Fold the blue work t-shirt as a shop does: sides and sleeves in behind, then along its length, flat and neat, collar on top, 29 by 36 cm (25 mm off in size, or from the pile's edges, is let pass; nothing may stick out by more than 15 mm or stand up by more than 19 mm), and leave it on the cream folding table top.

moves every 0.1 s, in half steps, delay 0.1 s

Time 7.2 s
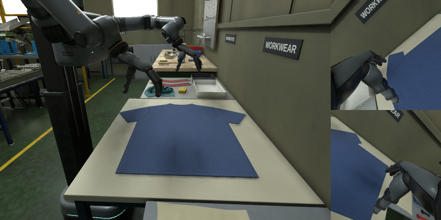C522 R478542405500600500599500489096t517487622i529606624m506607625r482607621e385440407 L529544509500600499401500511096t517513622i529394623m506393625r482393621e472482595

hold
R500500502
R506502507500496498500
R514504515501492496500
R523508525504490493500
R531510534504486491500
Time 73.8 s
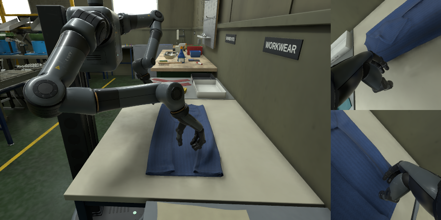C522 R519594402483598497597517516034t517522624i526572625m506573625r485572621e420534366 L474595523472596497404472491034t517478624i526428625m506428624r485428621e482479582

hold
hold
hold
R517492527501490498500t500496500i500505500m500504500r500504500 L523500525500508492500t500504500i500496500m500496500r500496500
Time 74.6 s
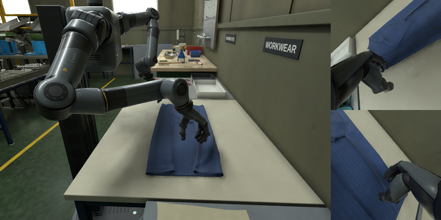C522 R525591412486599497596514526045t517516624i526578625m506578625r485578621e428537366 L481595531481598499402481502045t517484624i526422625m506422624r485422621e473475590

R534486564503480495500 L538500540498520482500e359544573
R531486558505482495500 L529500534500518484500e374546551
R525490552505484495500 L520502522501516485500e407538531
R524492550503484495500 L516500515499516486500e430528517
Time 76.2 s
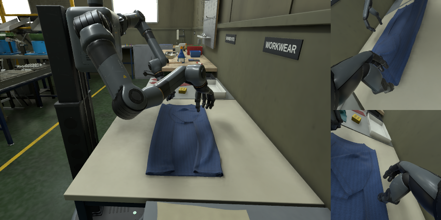C522 R546586476499600499564501577048t517515624i526579625m506579625r485579621e471548392 L497596541500600500428500570048t517485624i526421625m506421624r485421621e453476601

R512506608501480498500 L504502501500528502500
R512508608501480498500 L504502499500528502500
R511510604502480500500 L504502499502528501500
R509508599502480500500 L503502497502530501500
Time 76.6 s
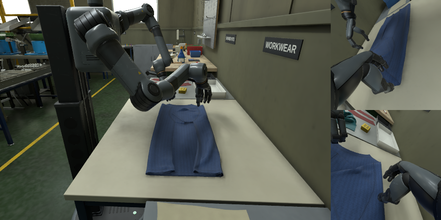C522 R549588500500600500551500586048t517515624i526579625m506579625r485579621e483547409 L499596541500600500445500584048t517485624i526421625m506421624r485421621e468468592

R507510591502482500500 L503502497500530500500
R508512583502482500500 L503502495500528500500e519500485
R509512570501480498500 L501504496500528500500
R508512558501480498500 L503504495500528500500
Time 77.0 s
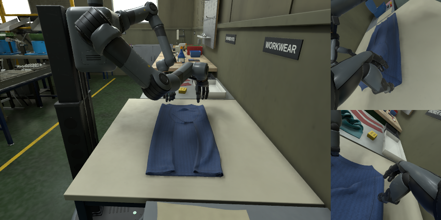C522 R551590521499600500538500593048t517515624i526579625m506579625r485579621e491542426 L499597541500600500465500594048t517485624i526421625m506421624r485421621e473467588

R506512542500482500500 L503502495500528500500
R503512528500484500500 L502504493500526500500
R502514516502490500500 L501506494500516500500
R500518508 L499506494
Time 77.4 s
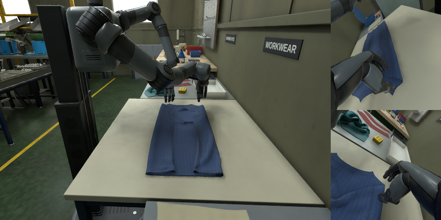C522 R552593531500600499524501597048t517515624i526579625m506579625r485579621e494537437 L500598540500600500485500599048t517485624i526421625m506421624r485421621e478467583

R499520504 L499508494
R499522504 L498510492
R501524504 L500512490e514508488
R501524504 L500510492
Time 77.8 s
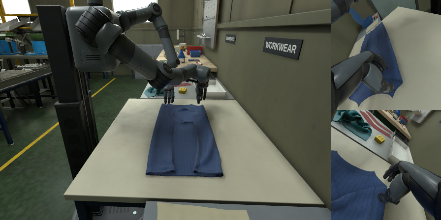C522 R552598532500600500522500597048t517515624i526579625m506579625r485579621e493537440 L500599538500600500488500599048t517485624i526421625m506421624r485421621e480469582

L499506496
hold
hold
R500500498
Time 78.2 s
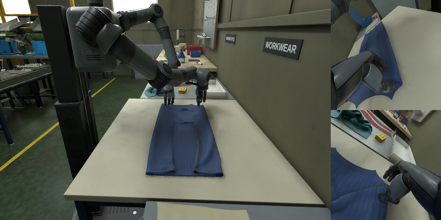C522 R552601533500600500523500597048t517515624i526579625m506579625r485579621e493537441 L500601537500600500488500599048t517485624i526421625m506421624r485421621e481470581

hold
hold
hold
hold
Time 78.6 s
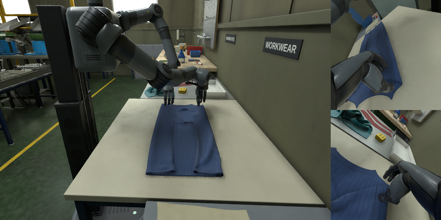C522 R552601533500600500523500597048t517515624i526579625m506579625r485579621e493537441 L500601537500600500487500599048t517485624i526421625m506421624r485421621e481470581

R500506498 L500506500
R501512496498500500500 L500510500498500500500
R501514494 L500512500496500501500
R501512494498500499500 L500514500494500499500
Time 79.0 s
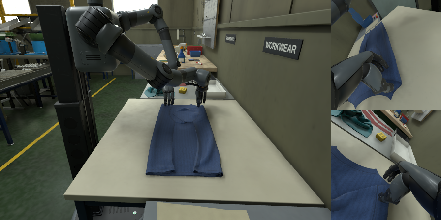C522 R552603532500600499523501597048t517515624i526579625m506579625r485579621e492537442 L500602537500600499488501599048t517485624i526421625m506421624r485421621e481471581

R499514494496500499500 L500514500
R499514496 L498512500496500501500
R500510498 L500510498
R500508500 L500510498
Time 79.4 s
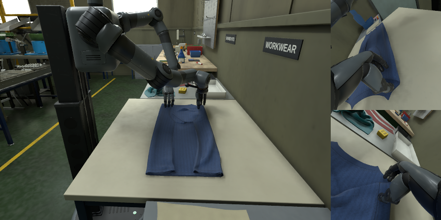C522 R552606531500600497523502597048t517515624i526579625m506579625r485579621e492538442 L499605537499600495487505599048t517485624i526421625m506421624r485421621e481475583

R500508500 L500508500
R500508500 L500508500
hold
hold
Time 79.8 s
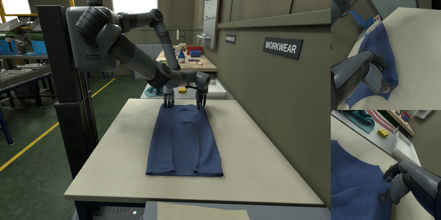C522 R552607531500600498523502597048t517515624i526579625m506579625r485579621e492538443 L499607537499600495487505599048t517485624i526421625m506421624r485421621e481477583

R500504500 L500504502
Rm500500499
Rt500504500i500497500m500497499r500497500 Lt500496500i500503500m500502501r500502500
R499504496t500506500i500495500m500495500r500495500 L500504498t500494500i500505500m500504501r500505500
Rr500495500 L501506496m500505500
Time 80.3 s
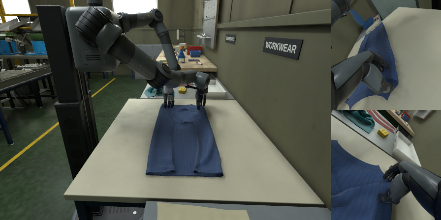C522 R552607531500600498523502597047t516515623i526578625m506579624r485579621e492538443 L499607537499600495488505599047t517485624i526421625m506421624r485421621e481477583

R501506494t501505500i500495500m500496500r500495500 L501506496500500500500t500495500i500505500m500505500r500505500
R499506494t501504500i500495500m500495500r500495500 L501506496t500496500i500505500m500505500r500504500
R499506496498500500500t500504500i500495500m500495500r500495500 L501506496498500500500t500496500i500505500m500505500r500504500
R499506496t500504500i500495500m500495500r500495500 L501506496t500496500i500505500m500505500r500504500
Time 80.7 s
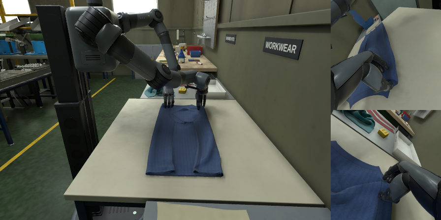C522 R552607530500600497523502597036t517520624i526572625m506573624r485572621e492538442 L500607536500600495488505599036t516480624i526427625m506427625r485427621e482477582

R499506494t500504500i500495500m500495500r500495500 L501506496498500500500t500495500i500505500m500505500r500504500
R500506492498500500500t501505500i500495500m500495500r500494500 L501506496t501495500i500505500m500505500r500504500
R500506492t501505500i499495500m500495500r501494500 L501506496498500500500t501494500i499505500m500505500r500504500
R500506492498500500500t501505500i499494500m500495500r501494500 L502506493496500501500t501494500i499506500m500505500r500504500
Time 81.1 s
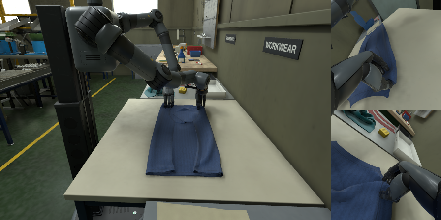C522 R551607529500600496522504597027t516523624i525567625m506567625r486566621e492539441 L500606534499600494488506599028t516477624i525432625m506433625r486432621e482478582

R500506492496500501500t500505500i499494500m500495500r501494500 L501506494t500494500i499506500m500505500r500504500
R500506492t500506500i499494500m500495500r501494500 L501506494496500501500t500494500i499506500m500505500r500504500
R500506492496500501500t500506500i499494500m500495500r501494500 L501506494t500493500i499506500m500505500r500504500
R500506492t501507500i499493500m500494500r501494499 L501508494496500501500t501493500i499507500m500505500r500504500
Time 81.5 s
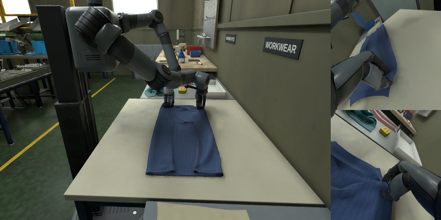C522 R551607528500600494522505597017t516527624i525561625m506561625r486558621e492539440 L500606533499600491488508599017t516472624i525439625m506438625r486437621e482478582

R500506492496500501500t501507499i499492499m500494499r501494499 L501508494494500499500t501492499i499507499m500506499r500504500
R500508492t501508499i499491499m500493499r501494500 L501508496t501491499i499508499m500505500r500504500
R501508496496500501500t500508499i499491498m500494499 Lt501495499i499507499m500505500r500504500
Rt500503500i500496499m500494500r500496500 L500508498t501497499i499507499m500505500r500504500
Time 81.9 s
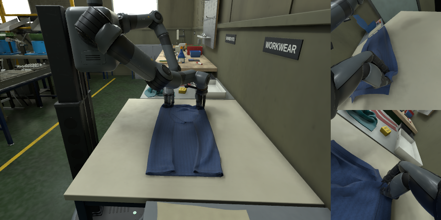C522 R551607527500600493522507597008t516531624i524555626m506556625r487551621e492539440 L500606532500599489488511599006t516467624i524446625m506443625r486442621e481480583

R501508496m500493499 Lm500506499r500504500
Rt501506499i500499500m500495499 Lt502489497i500505498m500502498r501508500
Rt502519495i499491497m500495497 Lt503476493i499510496m500505497
Rt504530490i499485494m500493496 Lt505466487i499515493m500508496
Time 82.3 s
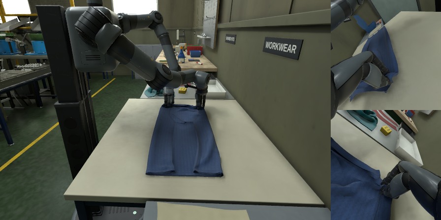C522 R551607527500600492522508597005t516529625i524550625m506552626r487548621e492538440 L500606531500599488488512599004t515469624i524451624m506446625r487447621e481480583

Rt505537485i498480491m500490494 Lt506465485i499516492
R501508498t505535485 Lt506466485i499518492m500509496
hold
hold
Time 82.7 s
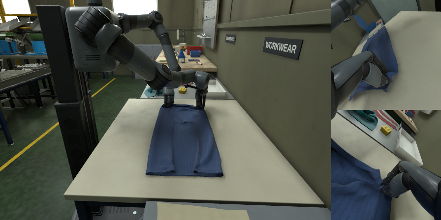C522 R551607526500600491522508597000t516534625i523547624m506552625r487547621e492538440 L500606531500599488488511599001t515465624i524449625m506446624r487451621e481480583

Lt506466485
R501506498 L499506502
R501498494 L500498498
R500486490502500501500 L499488494502498501500
R499480486504500501500 L499482488504498501500
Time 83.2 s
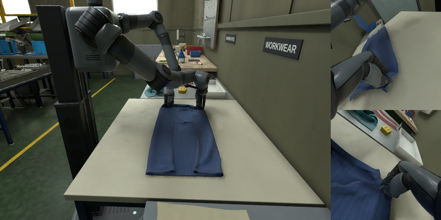C522 R551606526500600491522509597000t516534624i523547624m506552625r487547621e492539439 L500606531500599488488512599001t515465624i524450625m506446625r487451621e481479583

R500476482504500499500 L500476482504500501500
R499474480504500499500m500490495 L498472476506500501500
R498472476506500501500 L498470474506500501500
R499470469506500501500 L497470472508502500500
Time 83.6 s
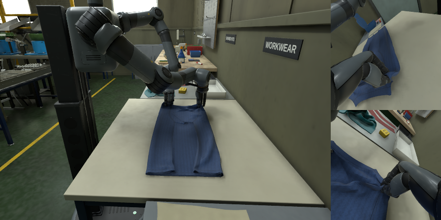C522 R551601523500600494522505597000t516535624i523547624m506552625r487547621e492540433 L500601528499600492487508599001t515465624i524450625m506446625r487452621e482474581

R498468467506500501500 L498470467508502500500
R498470467506500501500 L500470465508500500500
R498472467506500501500 L498470466508500500500
R496474466506500501500 L497472464508500500500
